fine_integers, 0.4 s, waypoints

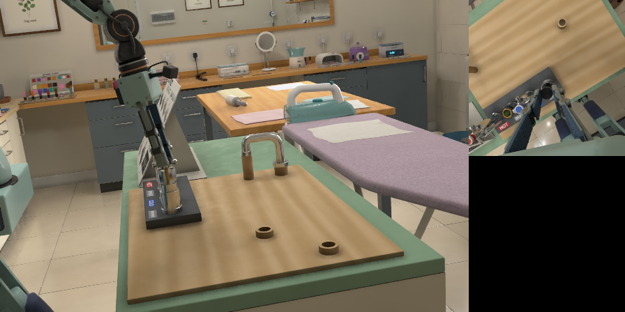R 406 17 162, 17 -5 -98, -32 -95 -1, 26. Base. Camera 365 -1171 436, 16 96 -24, 98 -19 -10
40588,1665,16223,30648,-4986,2827,2608,0,0,0

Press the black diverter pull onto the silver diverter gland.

40588,1665,15417,30647,-4987,2822,1757,-11,18,-2
